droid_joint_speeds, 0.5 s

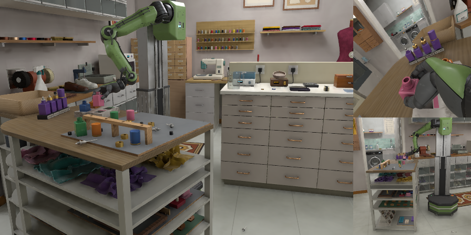R joints -57 52 97 -89 -132, 12 -627 991, 18 -86 -48, -98 -16 -9, 39, tips 15 19 124, 23 73 125, 6 74 125, -10 43 56. Torso joints 913. Base. Camera 1251 -1720 1260, -54 81 -24, 83 55 -2

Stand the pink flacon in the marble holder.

[-0.03, -0.04, 0.01, 0.08, -0.30, 0.75, 0.000, 0.000, 0.000, 0.000, 0.000, 0.000, 0.000, 0.000, 0.000, 0.000, 0.000, 0.000, 0.000, 0.000, 0.000, 0.000]
